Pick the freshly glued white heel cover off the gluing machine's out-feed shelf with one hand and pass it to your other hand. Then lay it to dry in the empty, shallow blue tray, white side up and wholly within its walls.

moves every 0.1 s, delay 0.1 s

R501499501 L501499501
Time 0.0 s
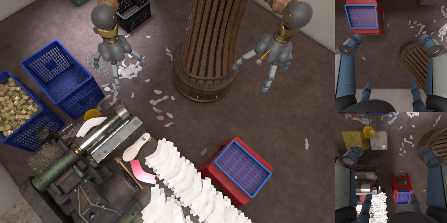C568 R446708393500600500600500500196t500390679i609500679m500609679r391500679e458643497 L602698386500600500400500500195t500610679i610500679m500390679r390500679e570633485

Ri503500499r497500499
Ri513500494r487500494
Ri523500489r477500489
Ri526500486r474500486
Ri522500486r478500486
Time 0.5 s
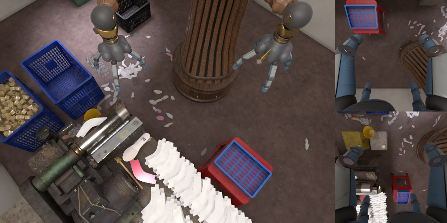C568 R446708393500600500600500500196t500390679i630500670m500609679r370500670e458643497 L602698386500600500400500500195t500610679i610500679m500390679r390500679e570633485

Ri516500488r484500488
hold
hold
R500497501t500501500 L500498501500500501500i499500500m500501500r501500500
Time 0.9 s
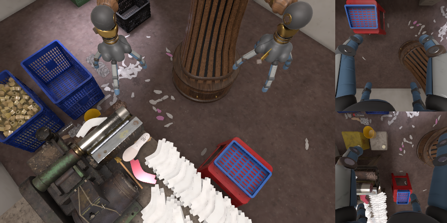C568 R446708393500600500600500500196t500390679i645500658m500609679r355500658e458643497 L602698386500600500400500500195t500610679i610500679m500390679r390500679e570633485

R496488497498503497500t500506500m500494500 L496491499500501504500t500494500i494500500m500506500r506500500
R492477492497507494500t500511500m500489500 L490481497500502508500t500488500i488500500m500512500r512500500
R487467488496510491500t500511500m500489500 L484472495501503512500t500489500i488500500m500512500r512500500
R483461485495512489500t500509500m500489500 L480467494501503515500t500491500i489500500m500511500r511500500
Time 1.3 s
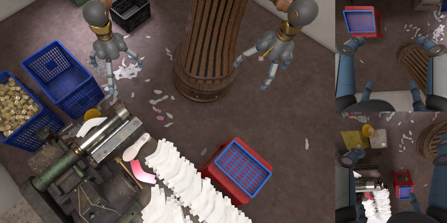C568 R443699389508600496599491491179t500401679i646500658m500599679r354500658e455640495 L597690384489599501401489503178t500599679i599500679m500401679r401500679e567628481

R481459484494513489500t500506500m500489500 L480465493501503516500t500494500i489500500m500511500r511500500
R483459484494513489500t500505500m500489500 L480464493501504516500t500495500i489500500m500511500r511500500
R483458485494513488500t500505500m500489500 L480464494502504516500t500495500i489500500m500511500r511500500
R483458485494512488500t500507500m500489500e485482488 L480465493502504516500t500493500i489500500m500511500r511500500
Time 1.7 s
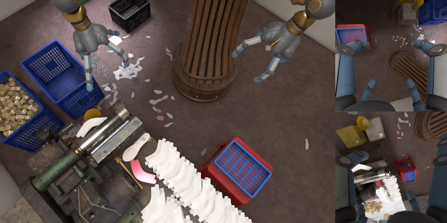C568 R435681381524596484592472473159t500408679i646500658m500587679r354500658e450635490 L586674381466594504406466508158t500592679i586500679m500414679r414500679e563618471

R483460485495512489500t500508500m500489500 L480466493501504516500t500492500i489500500m500511500r511500500e493470474
R484461486495512489500t500508500m500489500 L481467494501503516500t500491500i489500500m500511500r512500500e487457473
R485462486494512489500t500508500m500489500 L481467494502503515500t500491500i488500500m500512500r512500500e485443470
R484461486494512489500t500508500m500489500 L480467493502504515500t500491500i488500500m500512500r512500500e488437469
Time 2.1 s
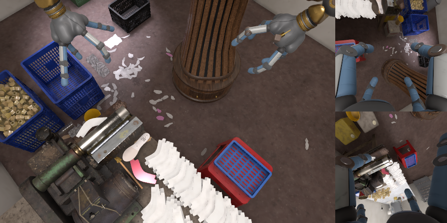C568 R427664374536589471579455459136t500418679i646500658m500574679r354500658e445628486 L576660378445583508418444511135t500581679i573500679m500427679r428500679e558600459

R483460485494512489500t500508500m500488500 L479466493501504515500t500491500i488500500m500512500r512500500e493437470
R484460484494513489500t500508500m500488500 L480465494501504515500t500491500i488500500m500512500r512500500e499439471
R483459485494513489500t500508500m500488500 L480464494501504515500t500491500i488500500m500512500r512500500e505441471
R484459485494513489500t500509500m500487500 L480464493502503516500t500489500i488500500m500512500r512500500e509446474
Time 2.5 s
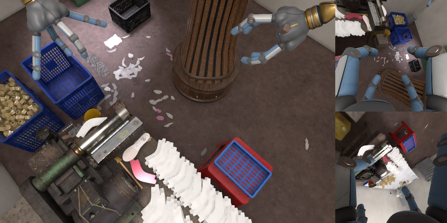C568 R419646366544579457561439450113t500428679i646500658m500560679r354500658e441622482 L566644374427568513434426515110t500570679i559500679m500441679r441500679e557572447

R484458485494513489500t500511500m500487500 L479465493502504516500t500488500i487500500m500513500r513500500e514449474
R484459485494513489500t500512500m500487500 L479465493501504515500t500488500i487500500m500513500r513500500e516452475
R484459485494513488500t500512500m500487500 L479465493501504515500t500487500i487500500m500513500r513500500e519456478
R484459484494513488500t500513500m500487500 L479465494501504516500t500487500i487500500m500513500r513500500e521463479
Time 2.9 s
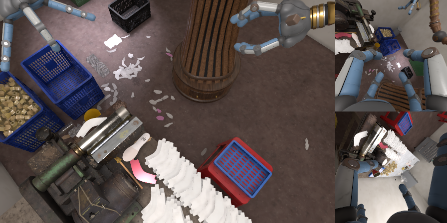C568 R412628358547567442538426445084t500442679i646500658m500545679r354500658e438616478 L555628371414548518454413517080t500555679i544500679m500456679r456500679e564551437

R484459485494513489500t500513499m500487499 L479465493501504516500t500487500i488500500m500512500r512500500e523467480
R484459485494513489500t500513499m500486499 L479465493501504516500t500487500i494500500m500506500r506500500e524470481
R487464487494511490500t500513500m500487500 L482470494502503514500t500487499i495500499m500505499r505500499e522478484
R490470490495509492500t500512500m500495500 L486475496501502511500t500498499i496500499m500504499r504500499e518485487
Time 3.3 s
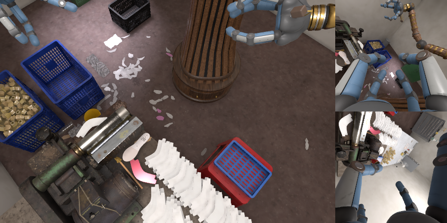C568 R404610350545554429515417447052t500458679i646500658m500530679r354500658e436611475 L545613367407527524477404517053t500539679i534500679m500466679r466500679e573537430

R494482494497506495500t500511500m500495500 L492484498500501507500t500497498i491500497m500509497r508500497e511493492
Rt500512500m500497500 Lt500497500i499500500m500501500r501500500e506499495
R501498502t500506500m500498499 Lt500496501
Rt500502498i499500501m500492497r501500501 L501499502500500500500
